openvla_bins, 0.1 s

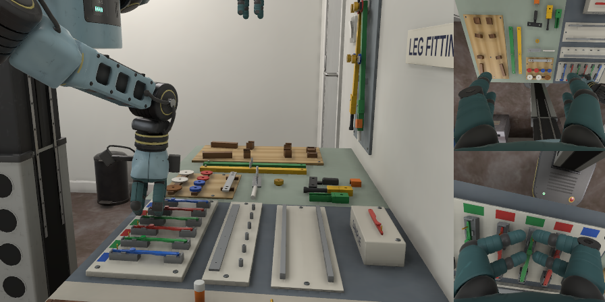R -146 125 812, -7 97 22, -7 -23 97, 8, tips 19 -12 109, 19 12 109, -19 12 109, -19 -12 109. L 59 -335 1035, 1 97 23, -13 23 -97, 112, tips 19 66 131, 19 -66 131, -19 -66 131, -19 66 131. Base. Camera 316, -1 -97 -23

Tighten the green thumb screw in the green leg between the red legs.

131 129 125 128 84 118 18 128 128 128 128 128 128 128 128 128 128 128 128 128 128 128 128 128 128 255 128 128 128 128 128 128 128 128 128 128 128 128 128 128 128
